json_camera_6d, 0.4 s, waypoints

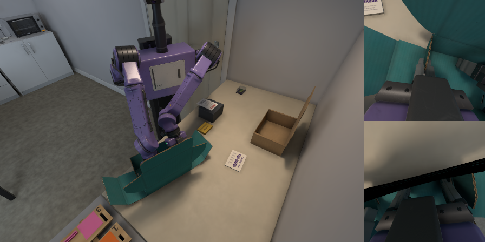R -100 269 762, 18 86 47, -89 35 -30, 80. L 12 176 818, 37 90 24, -80 44 -41, 6. Base. Camera 725, -6 -73 -68
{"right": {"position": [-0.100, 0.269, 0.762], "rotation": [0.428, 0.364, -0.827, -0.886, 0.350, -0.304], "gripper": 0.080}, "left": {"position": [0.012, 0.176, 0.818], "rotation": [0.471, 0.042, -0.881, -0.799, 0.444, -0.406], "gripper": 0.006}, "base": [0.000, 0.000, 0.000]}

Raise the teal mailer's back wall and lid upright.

{"right": {"position": [-0.098, 0.286, 0.772], "rotation": [0.412, 0.372, -0.832, -0.894, 0.344, -0.288], "gripper": 0.080}, "left": {"position": [0.005, 0.190, 0.829], "rotation": [0.552, 0.023, -0.834, -0.732, 0.492, -0.471], "gripper": 0.000}, "base": [0.000, 0.000, 0.000]}
